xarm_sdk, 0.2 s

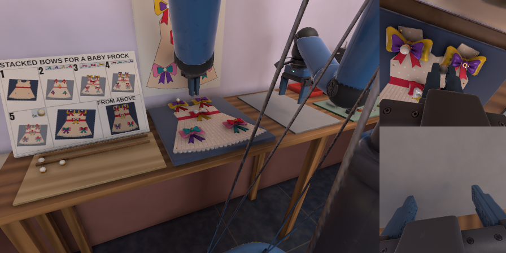R 392 -368 69, 0 0 -100, -100 3 0, 94. L 583 -8 75, -1 0 -100, 10 -100 0, 13. Base. Camera -182 334 389, 80 -33 -50, -39 -92 -1
right.set_servo_cartesian([391.7, -368.2, 68.9, 179.9, -0.2, -91.8])
right.set_gripper_position(850)
left.set_servo_cartesian([583.5, -7.7, 75.0, 179.9, 0.5, 5.5])
left.set_gripper_position(121)
base.move(0.0, 0.0, 0.0)

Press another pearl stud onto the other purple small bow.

right.set_servo_cartesian([391.3, -367.7, 69.5, 179.9, -0.1, -91.8])
left.set_servo_cartesian([586.5, -10.8, 75.8, 179.6, 0.3, 5.5])
left.set_gripper_position(0)
base.move(0.1, -0.1, 0.0)
